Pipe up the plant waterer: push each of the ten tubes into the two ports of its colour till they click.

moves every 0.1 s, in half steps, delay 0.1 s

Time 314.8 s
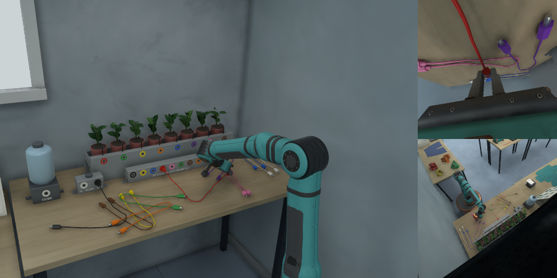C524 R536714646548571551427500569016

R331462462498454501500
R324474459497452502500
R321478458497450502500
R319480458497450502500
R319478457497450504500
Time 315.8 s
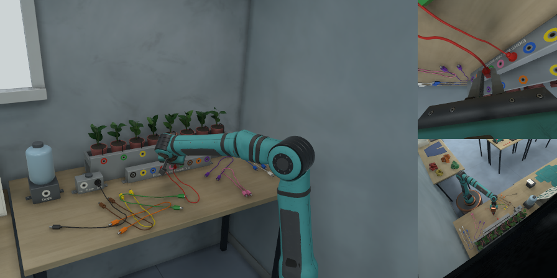C524 R470702631509574567401500513016

R320480454498450500500
R322480454498450500500
R321480454498450502500
R320482456496450501500
R320482460496450501500
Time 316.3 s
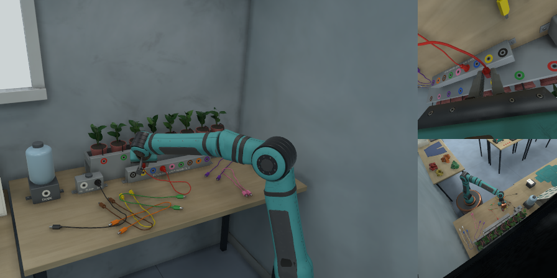C524 R434698622488575565402501480016

R328490476498454501500
R342502503497462501500
R374514526499472502500
R415520539
R454516537
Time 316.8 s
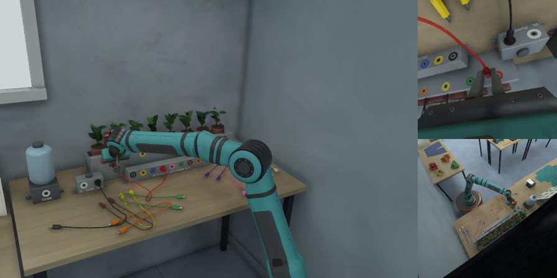C524 R401697618470577557412501453016

R482508524
hold
hold
hold
hold
hold
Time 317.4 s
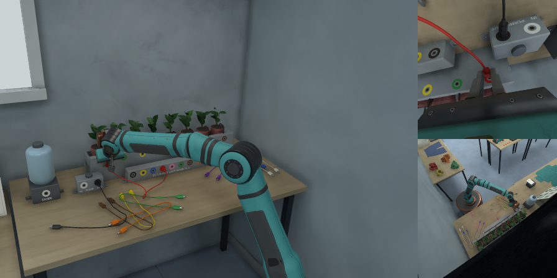C524 R395700623468576556413500450016

R503496502
hold
R505496503
hold
hold
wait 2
